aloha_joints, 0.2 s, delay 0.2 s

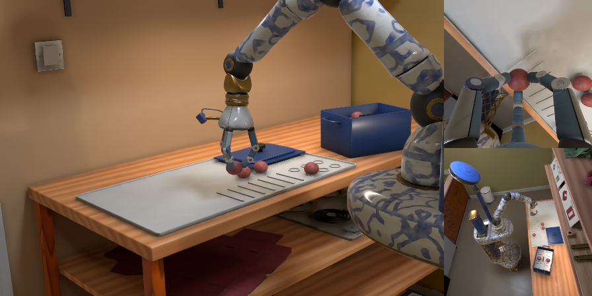R joints -31 34 -16 98 20 50 74, 512 183 98, -2 11 -99, 35 -93 -11, 31, tips 0 -23 146, 21 13 145, -19 11 145. Torso joints 578. Base. Camera -550 1172 505, 72 -65 -25, -67 -74 -4
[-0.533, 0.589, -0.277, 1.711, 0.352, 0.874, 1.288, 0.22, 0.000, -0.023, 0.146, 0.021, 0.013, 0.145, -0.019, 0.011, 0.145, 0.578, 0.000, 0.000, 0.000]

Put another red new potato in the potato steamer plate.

[-0.328, 0.526, -0.296, 1.761, 0.362, 0.926, 1.066, 0.11, 0.000, -0.003, 0.137, -0.002, -0.002, 0.132, 0.002, -0.002, 0.132, 0.578, 0.000, 0.000, 0.000]
